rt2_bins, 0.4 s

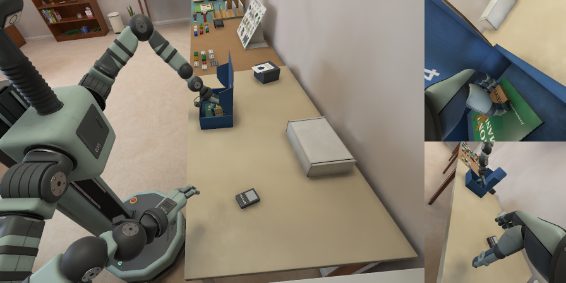R 403 -234 921, 20 29 -94, 55 76 35, 81, tips 13 -11 103, 18 89 104, 3 89 105, -10 90 102. L 553 296 809, 1 0 -100, -100 4 -1, 37, tips 12 -12 105, 17 -61 105, 3 -62 105, -11 -60 102. Base. Camera 520 -512 1462, -2 69 -72, 99 -7 -9

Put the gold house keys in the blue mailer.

0 128 128 128 128 128 128 0 128 128 128 128 128 128 128 128 128 128 128 128 128 128 128 128 128 128 87 129 136 128 128 118 128 128 119 128 128 118 128 128 128 128
